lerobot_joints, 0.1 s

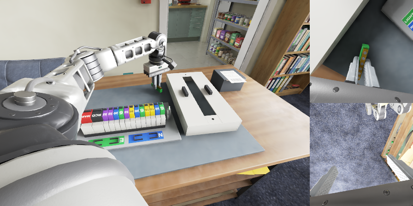R joints 10 121 17 112 -51 101 -152, 298 -358 300, 0 0 -100, 0 100 0, 110. L joints 66 63 -59 70 -103 95 -94, 479 487 44, 0 0 -100, -99 12 0, 12. Torso joints 379. Base. Head 49 40. Camera 96 64 411, 51 58 -64, 75 -66 0
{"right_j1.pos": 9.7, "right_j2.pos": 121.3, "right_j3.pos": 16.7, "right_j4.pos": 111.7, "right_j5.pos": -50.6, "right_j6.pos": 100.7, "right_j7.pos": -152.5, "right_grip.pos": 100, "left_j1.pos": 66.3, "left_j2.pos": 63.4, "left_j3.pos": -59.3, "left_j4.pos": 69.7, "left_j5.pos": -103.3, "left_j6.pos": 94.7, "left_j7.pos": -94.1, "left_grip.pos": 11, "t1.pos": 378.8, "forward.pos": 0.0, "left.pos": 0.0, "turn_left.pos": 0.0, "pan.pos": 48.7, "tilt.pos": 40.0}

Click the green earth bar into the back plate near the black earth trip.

{"right_j1.pos": 9.7, "right_j2.pos": 121.3, "right_j3.pos": 16.6, "right_j4.pos": 111.7, "right_j5.pos": -50.6, "right_j6.pos": 100.7, "right_j7.pos": -152.5, "right_grip.pos": 100, "left_j1.pos": 66.8, "left_j2.pos": 67.5, "left_j3.pos": -57.6, "left_j4.pos": 79.9, "left_j5.pos": -100.5, "left_j6.pos": 99.1, "left_j7.pos": -83.2, "left_grip.pos": 0, "t1.pos": 378.8, "forward.pos": 0.1, "left.pos": 0.0, "turn_left.pos": 0.0, "pan.pos": 48.6, "tilt.pos": 40.0}
